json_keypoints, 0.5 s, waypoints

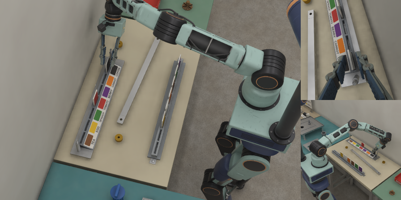R 638 -33 925, -5 49 -87, 100 9 0, 28. Base. Camera 122 1053 2585, 15 -50 -85, -94 -33 3
{"arm": {"points": [643.2, -92.8, 1029.3, 613.8, -35.7, 925.1, 661.6, -31.2, 925.2]}, "base": [0.0, 0.0, 0.000]}

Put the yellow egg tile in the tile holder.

{"arm": {"points": [617.4, -80.2, 1087.6, 581.7, -22.2, 984.1, 642.5, -16.9, 984.1]}, "base": [-0.1, 0.4, 0.000]}
